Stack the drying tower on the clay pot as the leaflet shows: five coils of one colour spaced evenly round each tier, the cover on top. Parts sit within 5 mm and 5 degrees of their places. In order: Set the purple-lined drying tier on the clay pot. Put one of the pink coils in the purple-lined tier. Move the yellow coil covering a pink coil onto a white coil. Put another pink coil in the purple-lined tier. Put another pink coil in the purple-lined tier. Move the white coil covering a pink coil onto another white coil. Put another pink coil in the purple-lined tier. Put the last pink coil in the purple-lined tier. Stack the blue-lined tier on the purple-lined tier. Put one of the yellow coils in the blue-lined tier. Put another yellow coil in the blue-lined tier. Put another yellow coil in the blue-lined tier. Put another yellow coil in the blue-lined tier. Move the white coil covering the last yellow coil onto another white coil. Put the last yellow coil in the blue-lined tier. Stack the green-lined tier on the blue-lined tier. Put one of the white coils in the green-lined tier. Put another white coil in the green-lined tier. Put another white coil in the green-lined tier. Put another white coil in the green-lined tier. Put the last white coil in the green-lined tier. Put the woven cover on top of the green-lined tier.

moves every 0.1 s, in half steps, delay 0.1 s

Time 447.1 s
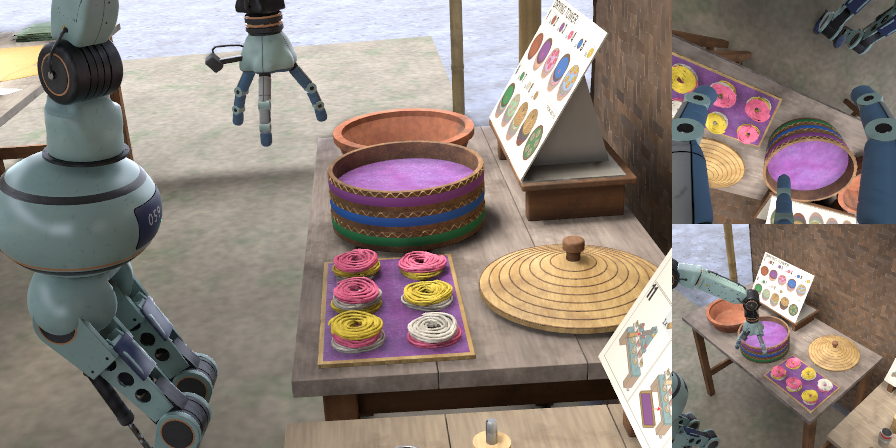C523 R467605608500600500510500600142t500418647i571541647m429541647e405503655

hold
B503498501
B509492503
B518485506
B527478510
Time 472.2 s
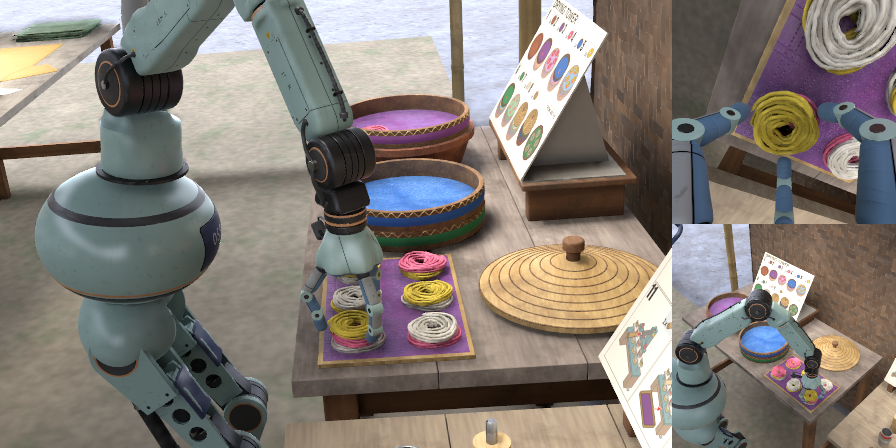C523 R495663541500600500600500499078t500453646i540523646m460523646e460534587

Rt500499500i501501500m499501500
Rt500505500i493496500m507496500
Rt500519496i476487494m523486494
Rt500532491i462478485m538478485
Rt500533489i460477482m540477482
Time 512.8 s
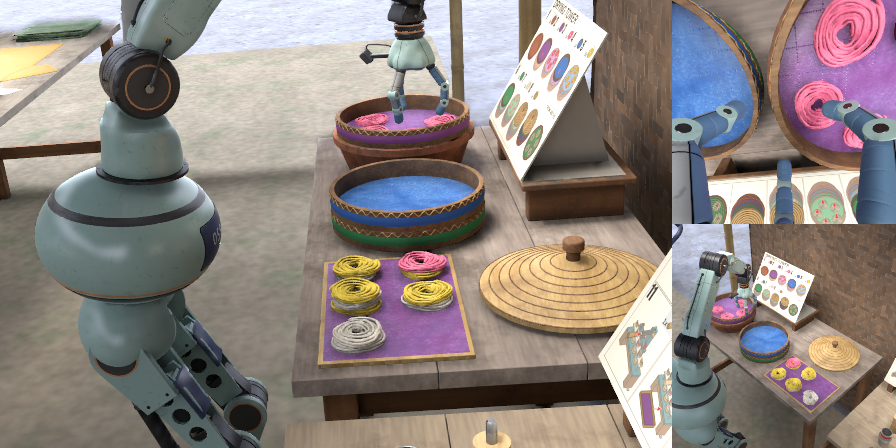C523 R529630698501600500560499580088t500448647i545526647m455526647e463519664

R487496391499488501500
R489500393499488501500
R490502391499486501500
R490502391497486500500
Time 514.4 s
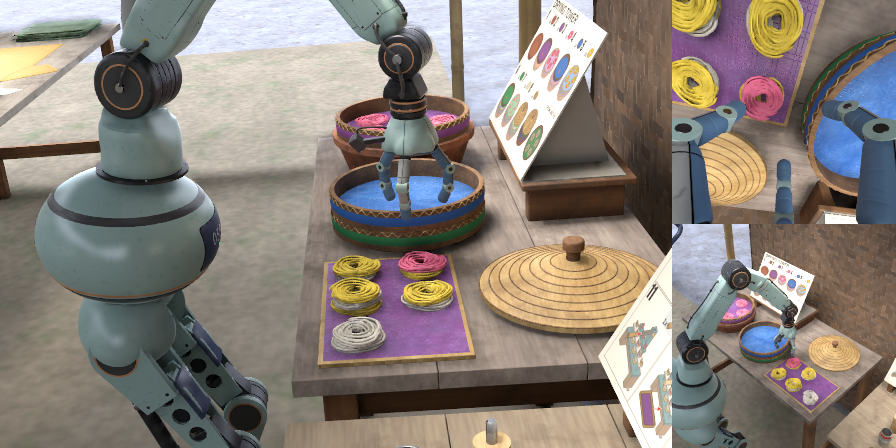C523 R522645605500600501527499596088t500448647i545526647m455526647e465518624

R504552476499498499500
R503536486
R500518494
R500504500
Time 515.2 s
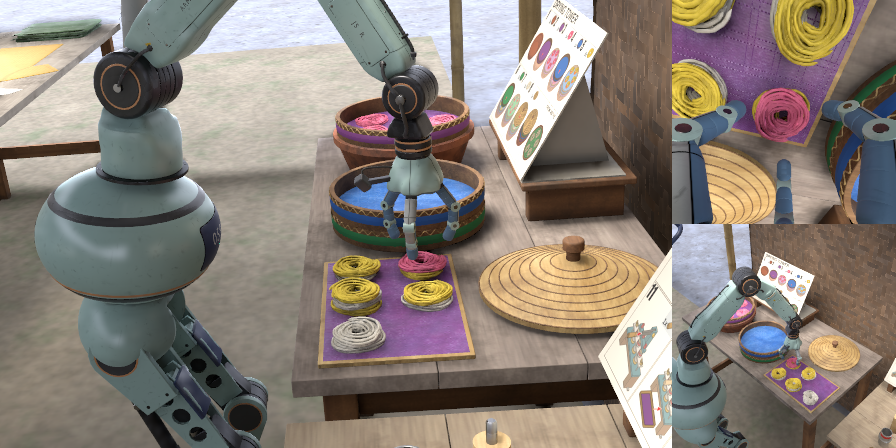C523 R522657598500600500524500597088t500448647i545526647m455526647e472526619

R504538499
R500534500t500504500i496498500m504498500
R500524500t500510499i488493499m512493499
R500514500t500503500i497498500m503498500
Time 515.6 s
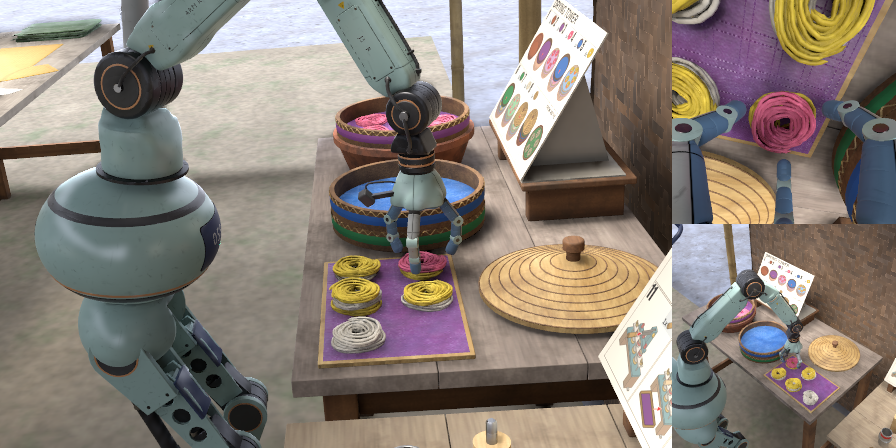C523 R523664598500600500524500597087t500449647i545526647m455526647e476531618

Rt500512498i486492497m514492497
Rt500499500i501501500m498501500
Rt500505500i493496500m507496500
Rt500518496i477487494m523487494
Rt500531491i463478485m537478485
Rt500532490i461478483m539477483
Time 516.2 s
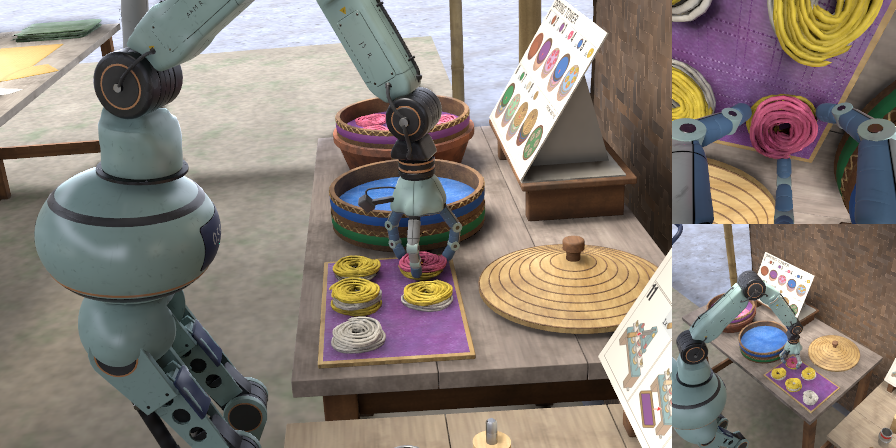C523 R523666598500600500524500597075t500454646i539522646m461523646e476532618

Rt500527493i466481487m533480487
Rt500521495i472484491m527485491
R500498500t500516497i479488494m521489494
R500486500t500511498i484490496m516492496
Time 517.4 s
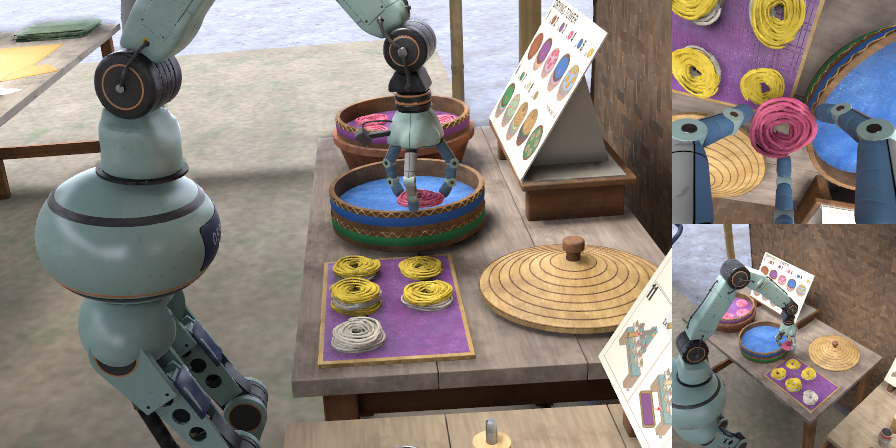C523 R524639610501600500526500597073t500455646i539522646m462522646e464517627

R508460599501502501500i485492497
R507474600
R506480605m514493497
R506484607501502499500t500510498
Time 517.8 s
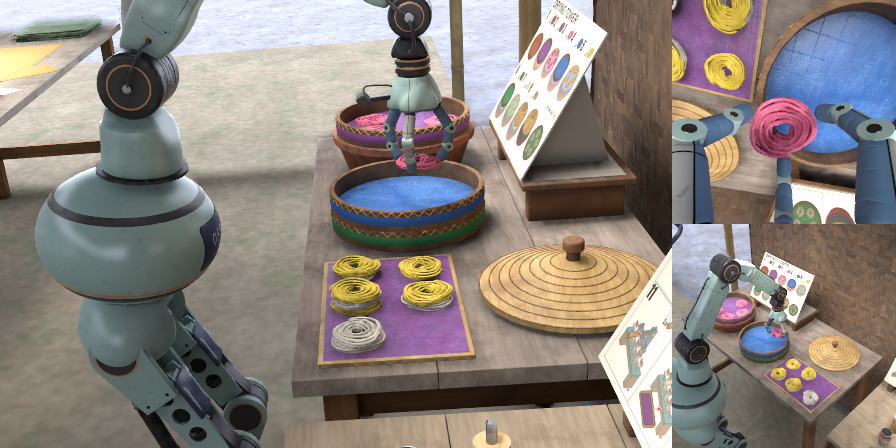C523 R526631632500600499527501596073t500455646i539522646m462522646e459512636

R507488609
R507492606
R506494607501502501500
R506496607
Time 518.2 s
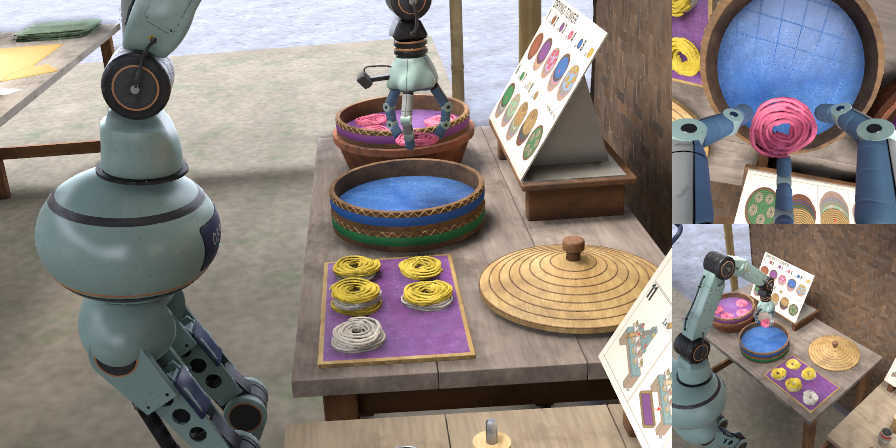C523 R527628656500600499528501596073t500455646i539522646m462522646e458512645

R506496607
R506498607
R504498609503502500500
R506500607
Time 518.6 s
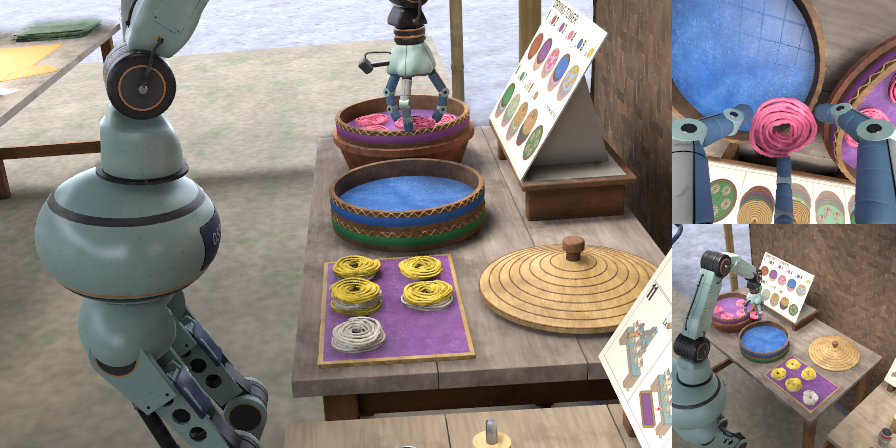C523 R528628679500600499529501596073t500455646i539522646m462522646e460514654

R507500606
R506502607
R506502607501502499500
R506504607
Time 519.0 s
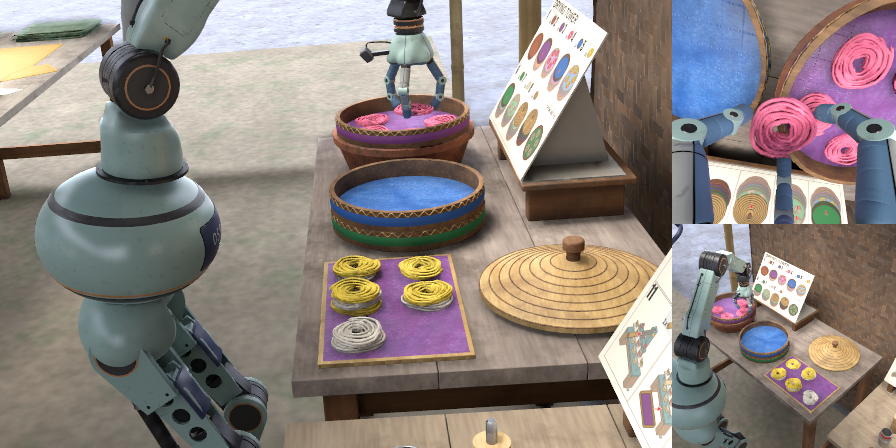C523 R528628703500600499530501595073t500455646i539522646m462522646e463519665

R506506607
R507508609
R507508609
R504510603
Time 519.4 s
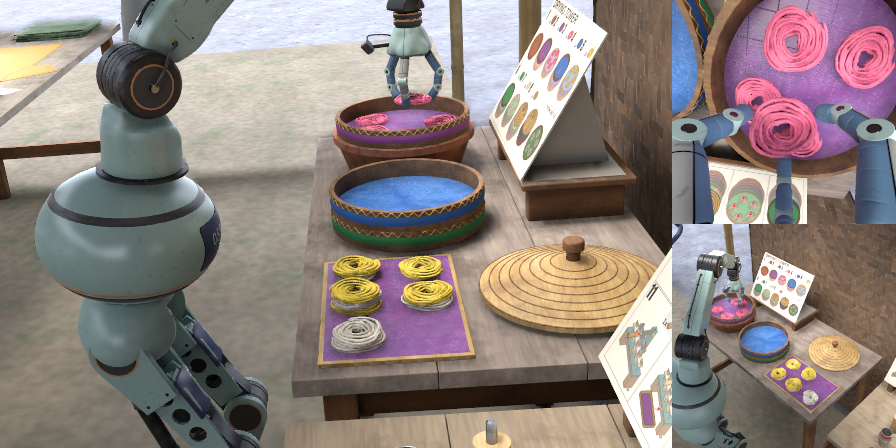C523 R530629727500600499531501595073t500455646i539522646m462522646e467528677

R504512600501502501500
R504512589
R504512575501500499500
R503508554
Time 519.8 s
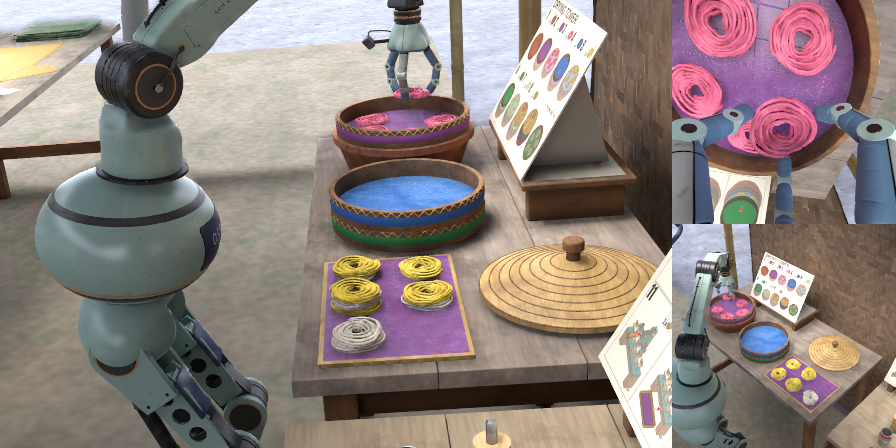C523 R530632748499600499531501595073t500455646i539522646m462522646e469541690

R503506537
R501502518
hold
hold
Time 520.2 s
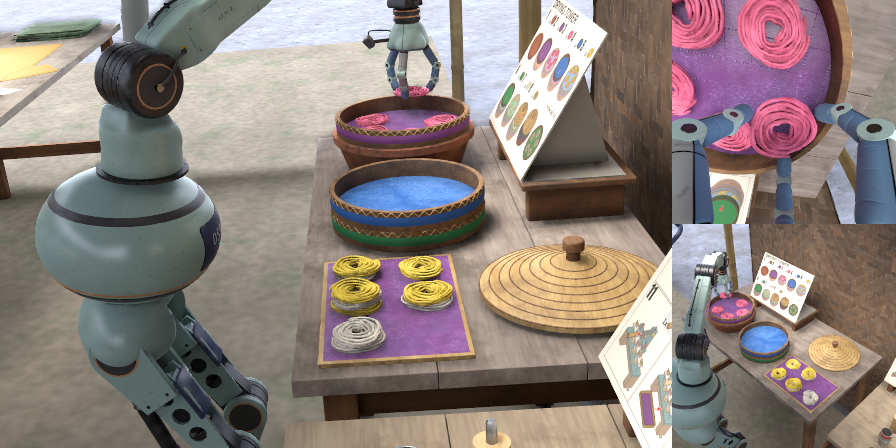C523 R530632755500600500531500595073t500455646i539522646m462522646e470548695

hold
R501524499
R504548499
R503556500
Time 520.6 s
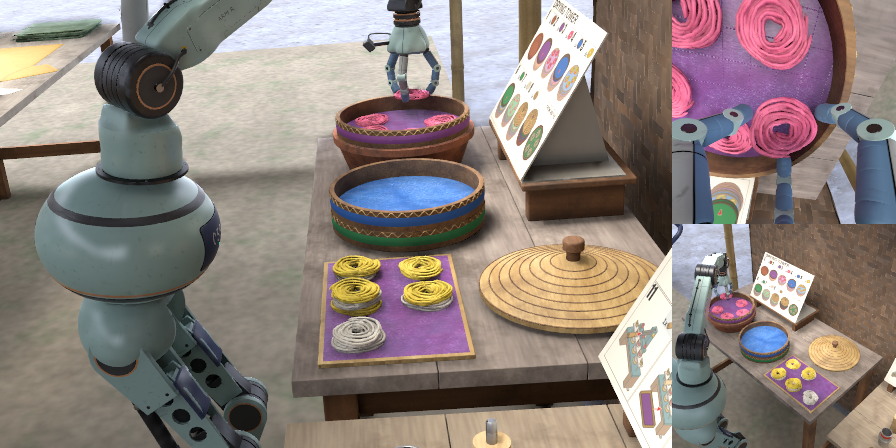C523 R530636754500600500531500595073t500455646i539522646m462522646e470549695

R501546501
R500534500
R500520500t500508499i488493498m511495498
Rt500503500i496498500m504498500
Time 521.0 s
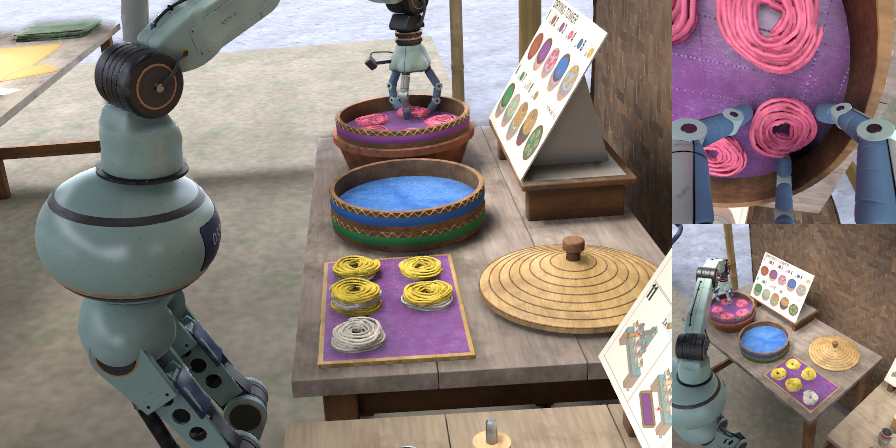C523 R531645754500600500531500595073t500455646i539522646m462522646e472553697

Rt500499500i501501500m499500500
Rt500497500i503502500m497501500
Rt500496500i504502500m497502500
hold
hold
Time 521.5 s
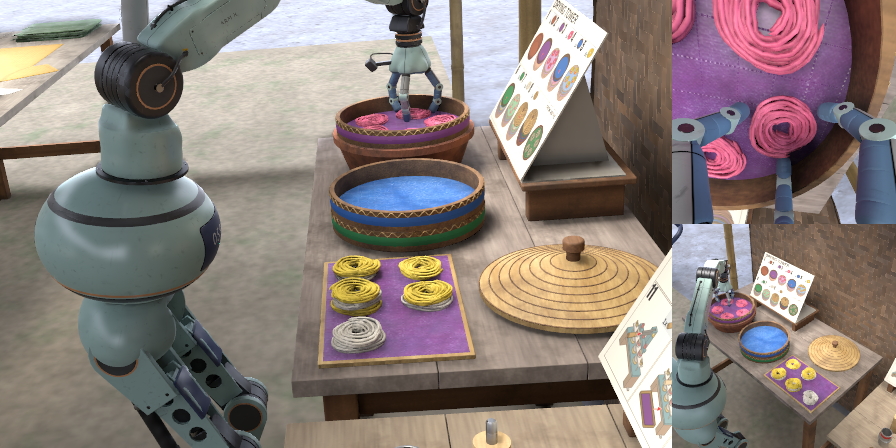C523 R531645754500600500531500595080t500451647i541524646m459523647e472553697

Ri502501500m498501500
R500500500m498501500
R500488500
R500474500t500498500i503502500m496502500
R500458500m497502500
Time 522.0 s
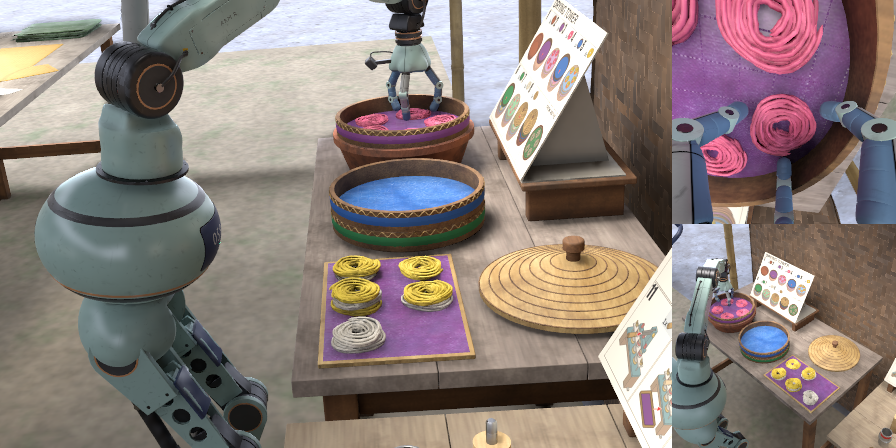C523 R531644754500600500531500595084t500450647i543525646m457525647e472553697

R500448500t500498500
R500454500
R500468500
R500484500
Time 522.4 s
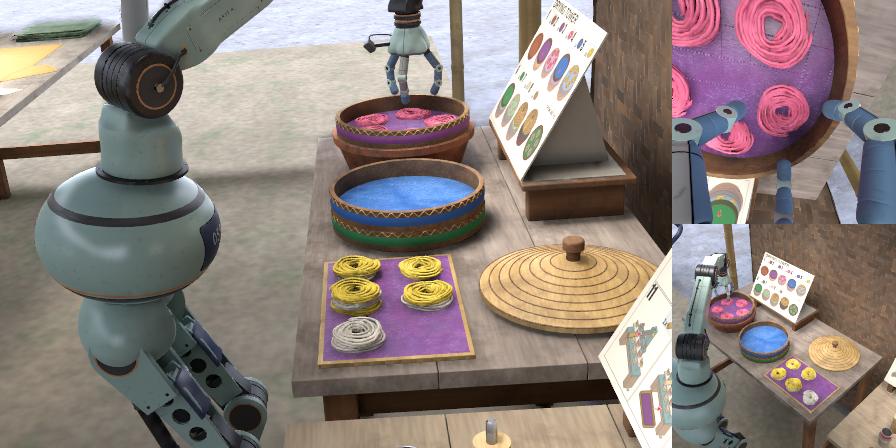C523 R531634754500600500531500595089t500448647i546526646m455526647e470549695

hold
hold
R497498486t500506500i494497500m505497500
R494494469t500512500i489494500m510494500
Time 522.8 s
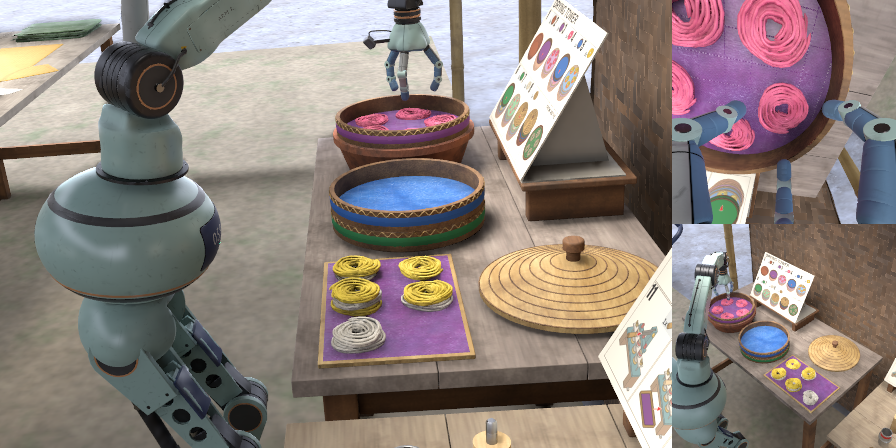C523 R531633754500600500531500595088t500448647i545526646m455526647e470548695

R489488449503502500500t500512500i489494500m510494500
R483486432504502499500t500512500i490494500m510494500
R482484414504502499500t500512500i490494500m510494500
R480484404504502499500t500512500i490494500m510494500
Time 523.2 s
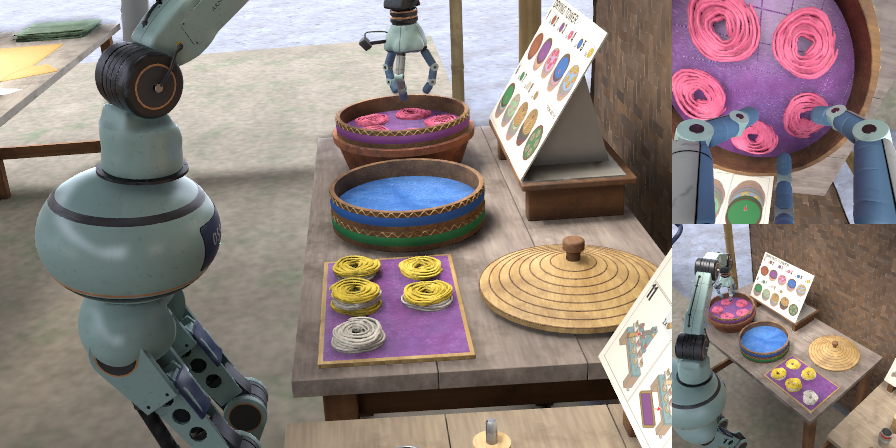C523 R528630742501600502532498595060t500463647i533519646m467519647e468537688

R479484397504502499500t500505500i490494500m510494500
R477488398506502500500t500505500i496498500m505497500
R477492398507504499500t500501500m502499500
R477496395506504497500t500509497i491495496m509495496
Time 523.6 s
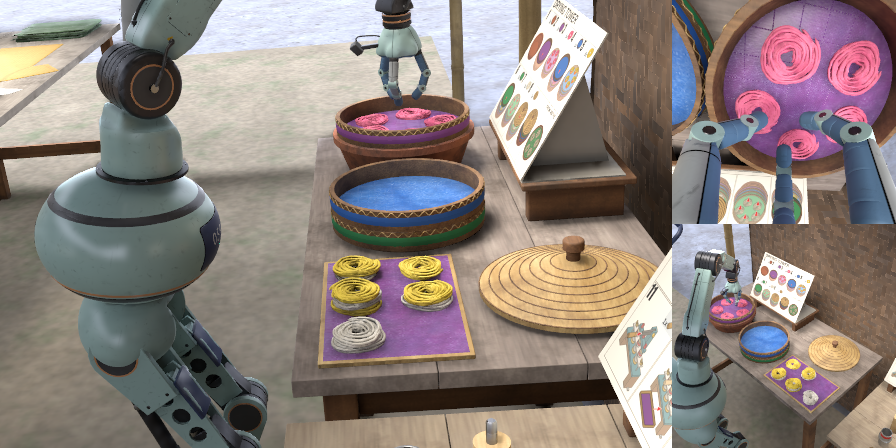C523 R524627720503600507534493594039t500473647i524514647m476514647e462522673

R477498398506502497500t500501500i499499500m501499500
R479502400507502499500t500507497i491495496m510495496
R479504397507504499500t500498501i503501501m498501501
R477506395506504497500i503502502m497502502
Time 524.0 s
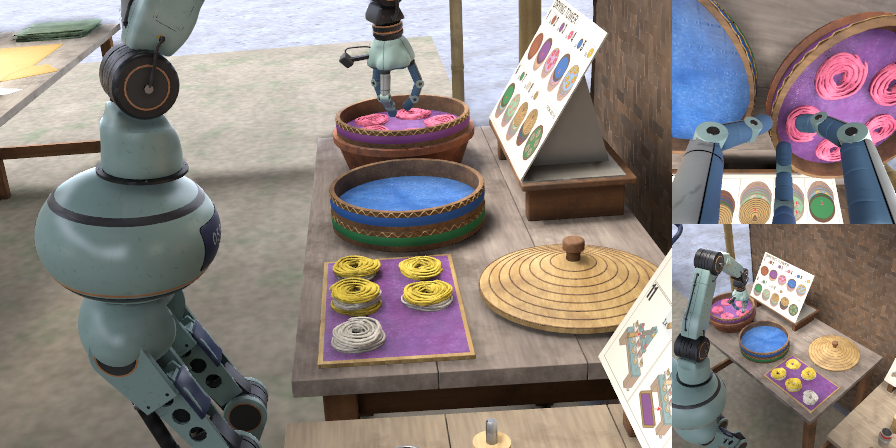C523 R519627697505599513536486592025t500479645i518510644m483510644e456512660

R477508398506504497500
R479510400504504499500
R480512398504502499500
R479514400506502497500
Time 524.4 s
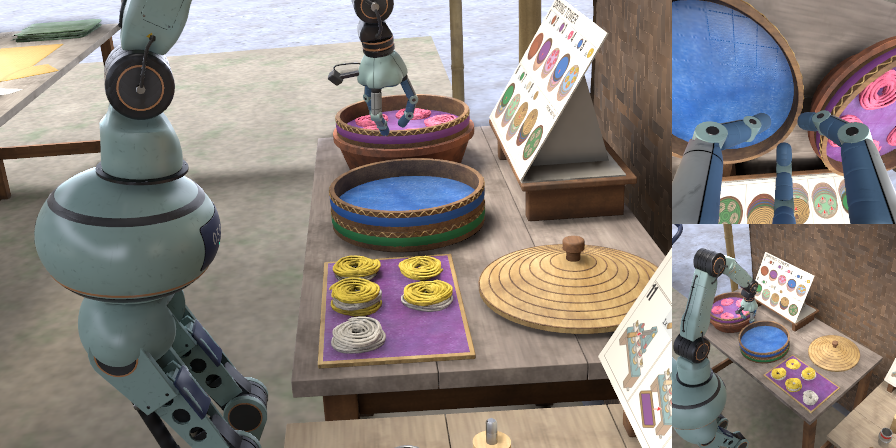C523 R515629675508598518538481590034t500476646i522513647m478513647e450507649

R479516400507504499500
R480518398506504497500
R482522400506502497500
R482526400506502497500
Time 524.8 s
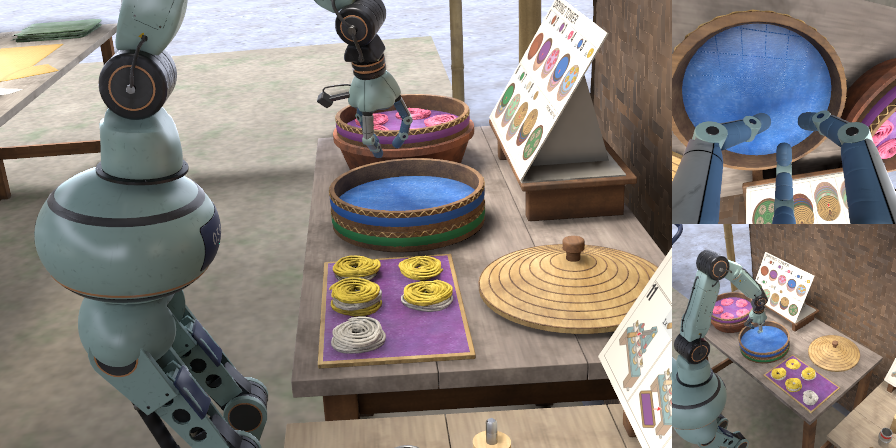C523 R511633652510597523540475588034t500476646i522513647m478513647e448505641

R483532404503502497500
R484534411501502499500
R487534422501502499500
R492532435
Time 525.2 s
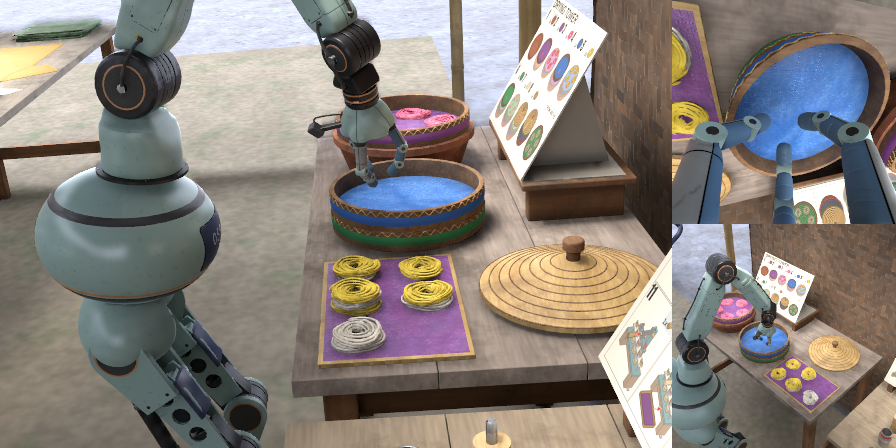C523 R507640632512596527541471587034t500476646i522513647m478513647e451508632

R494524455
R496518473
R497510486
hold
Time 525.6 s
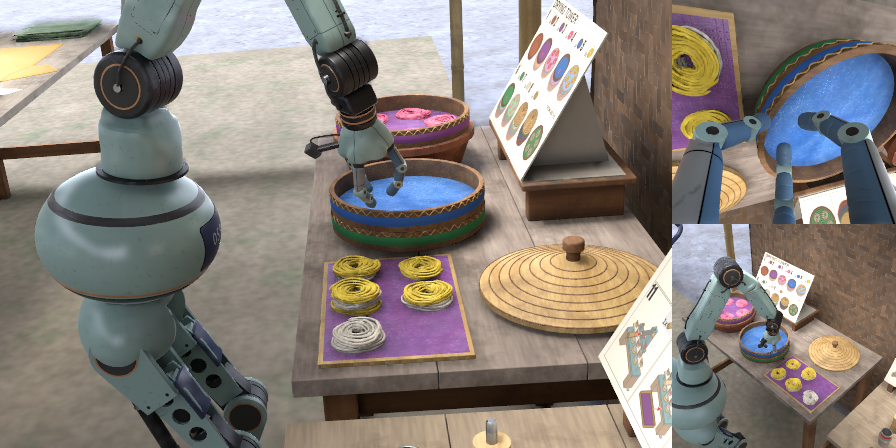C523 R506645623513596527541471586034t500476646i522513647m478513647e455511626

hold
hold
hold
R499522501
R499542501
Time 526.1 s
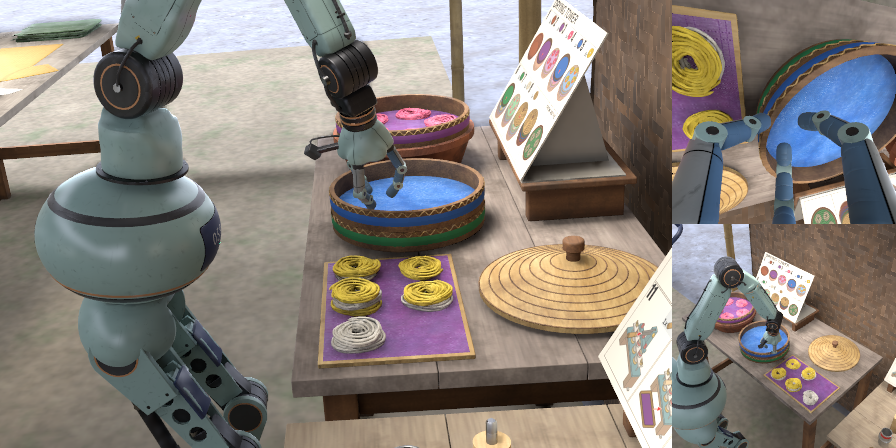C523 R506645623513596526541471587034t500476646i522513647m478513647e455511626

R501550501
R501546499t500504501i495497500m505497500
R500532500
R500518500t500505500i495497500m505497500
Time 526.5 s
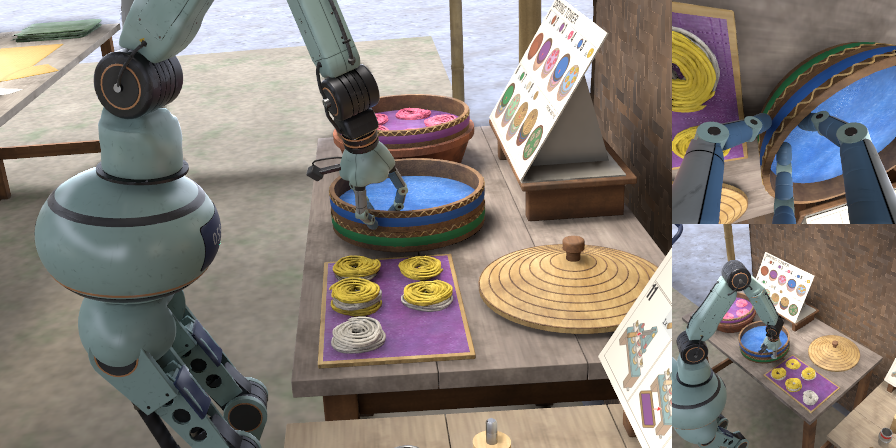C523 R506655623512596526541471587030t500477647i520512647m480511647e462516623

Rt500506500i495497500m505497500
Rt500506500i495497500m505497500
Rt500501500i495497500m505497500
Ri495497499m506497499
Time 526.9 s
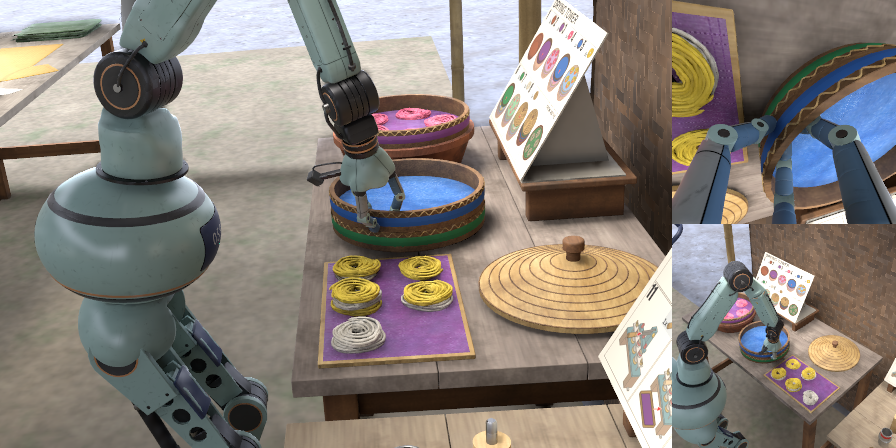C523 R506657623512596526541471587017t500483648i514508647m486508647e464518622

Ri495497499m506497499
Ri495497500m505497500
Rm504497500
Ri496497500m505497500
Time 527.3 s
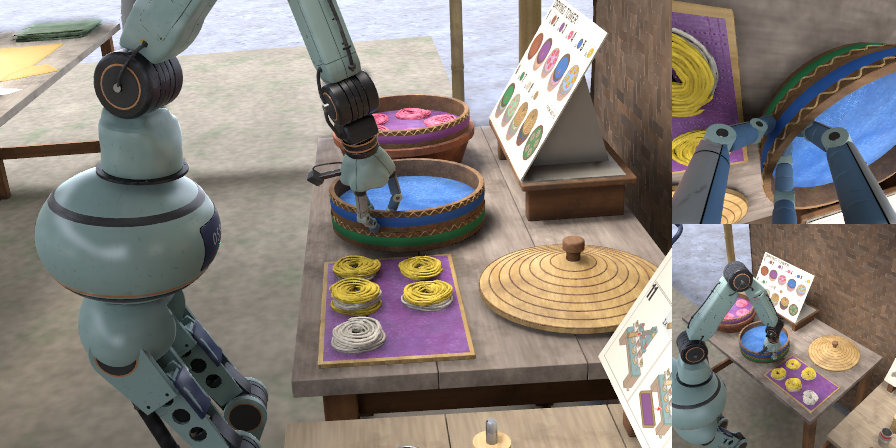C523 R506657623512596526541471587009t500482647i508505647m492505647e464518622

Rt500503499i498499499m502498499
Rt500515493i483490488m517490487
Rt500527484i470482472m530482471
R500498500t500534476i463479460m537478458
R500484500504500499500m536479460
R499468499506500497500t500532478i465480462
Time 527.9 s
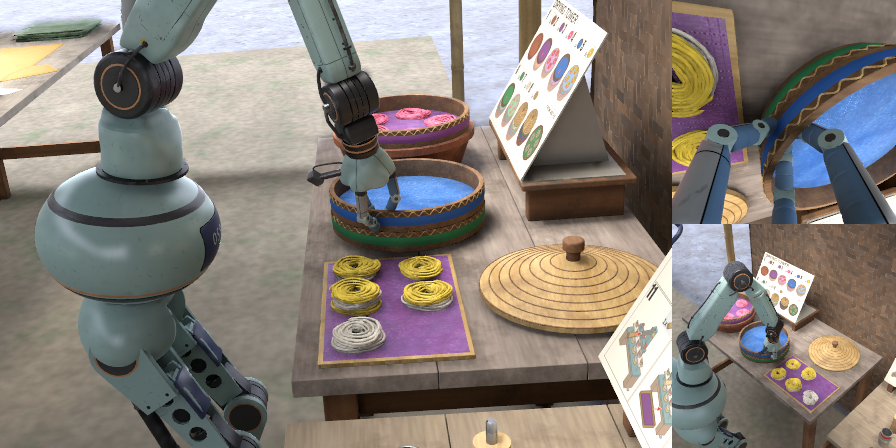C523 R506657623512596526541471587002t500485646i505503645m496503646e464518622

R499446496507500496500t500531479
R499428493
R497414489504500499500
R499414490
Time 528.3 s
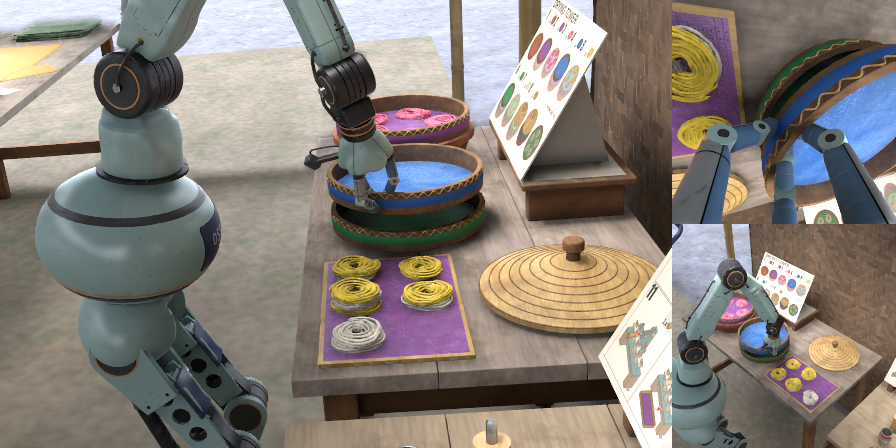C523 R506646622514595529541468586002t500485645i505503645m496504646e456512624

R500426506
R503440528
R504450558m536478459
R504460583
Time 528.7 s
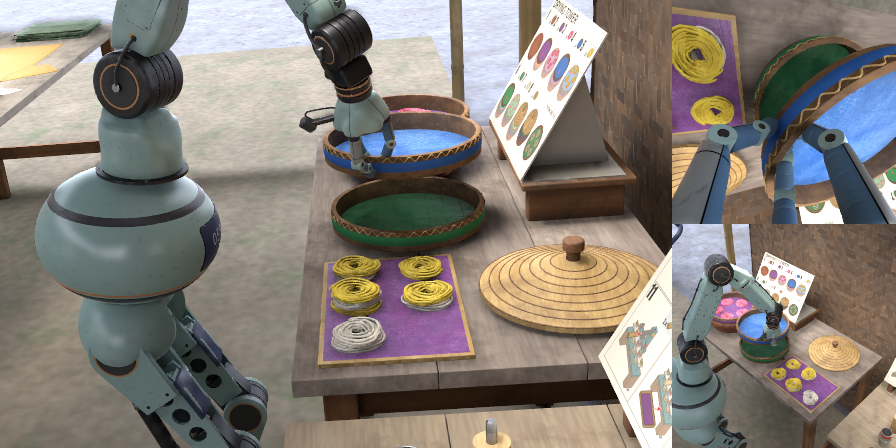C523 R506630624514595529541468585002t500485645i505503645m496504646e445505629

R504472598
R506480605
R506486605
R506492607
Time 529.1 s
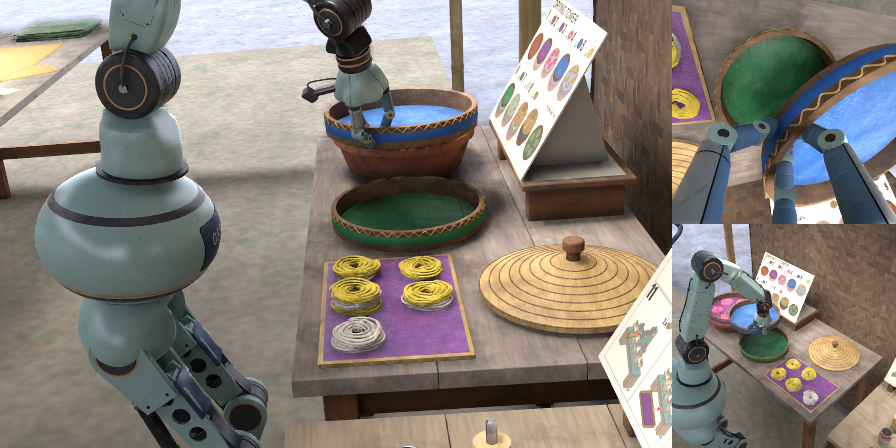C523 R507623644514595529541468586002t500485645i505503645m496504646e438501637

R506498605
R507502606
R507504606
R506504605
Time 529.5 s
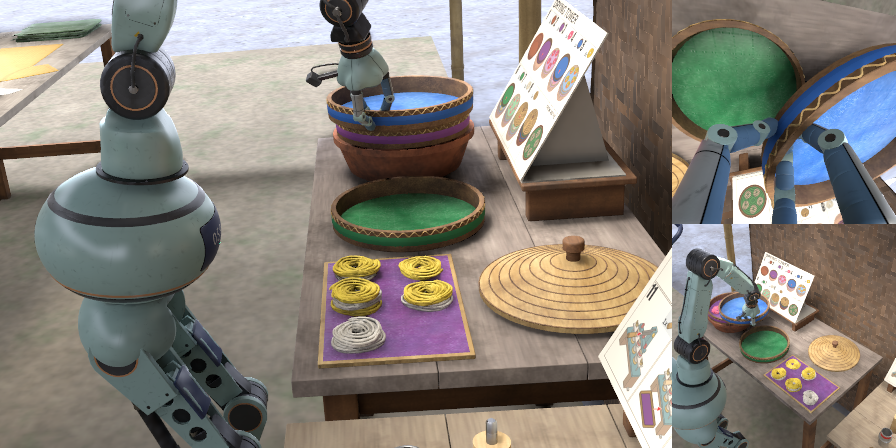C523 R508623667514595528541468586002t500485645i505503645m496504646e438501643

R506504607
R506504602i464480463
R506504591
R506504574t500530480
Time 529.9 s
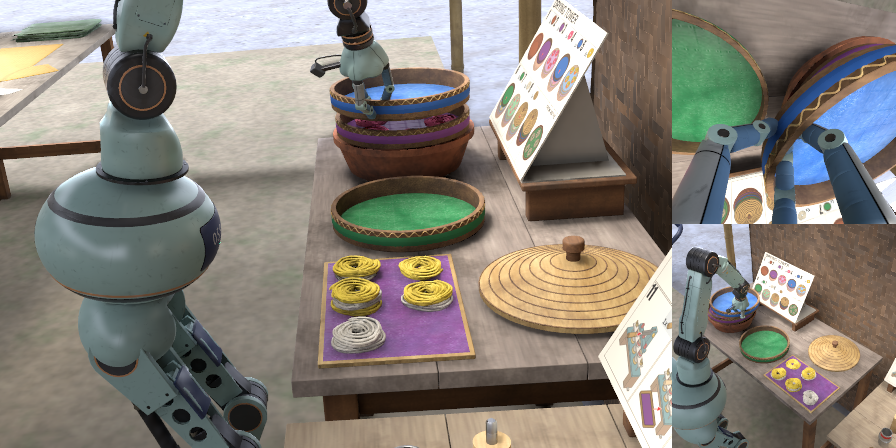C523 R509624690514595528541468586002t500486645i505503645m496504646e442503649

R504502555m536477458
R503500537
R501500518
hold
